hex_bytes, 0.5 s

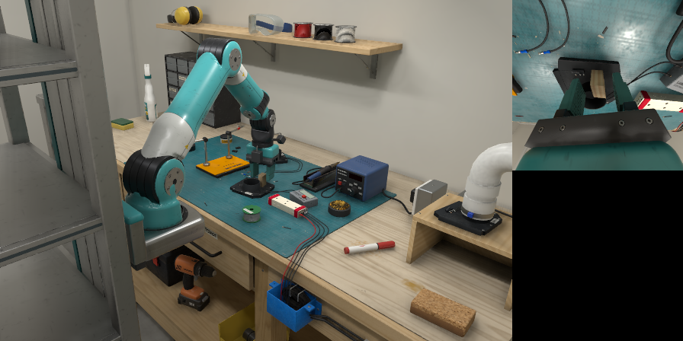R 19 584 1330, 0 100 0, 88 0 -48, 46. Camera 1537, 0 39 92, 100 0 0

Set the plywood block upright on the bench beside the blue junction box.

800800804800800800FFF
